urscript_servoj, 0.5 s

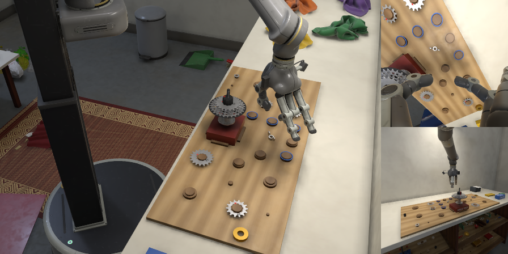R joints -2 84 -72 86 57 86 -33, 537 -394 163, 0 0 -100, 27 -96 0, 43, tips 0 -36 159, 30 125 156, 0 31 160, -30 124 158. Torso joints 919. Base. Camera 22 -1267 924, 21 74 -64, 96 -28 -1
servoj([-0.0292, 1.4656, -1.2487, 1.4986, 0.9977, 1.4964, -0.5674])
rq_move(183)
set_thumb([0.000, -0.036, 0.159])
set_index([0.030, 0.125, 0.156])
set_middle([0.000, 0.031, 0.160])
set_ring([-0.030, 0.124, 0.158])
set_torso([0.919])
set_base([0.000, 0.000, 0.0000])

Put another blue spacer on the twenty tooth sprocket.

servoj([0.0841, 1.5797, -1.2415, 1.2779, 1.0544, 1.4804, -0.4807])
rq_move(189)
set_thumb([0.000, -0.034, 0.157])
set_index([0.030, 0.123, 0.158])
set_middle([0.000, 0.026, 0.159])
set_ring([-0.030, 0.123, 0.158])
set_torso([0.921])
set_base([0.000, 0.000, -0.0004])
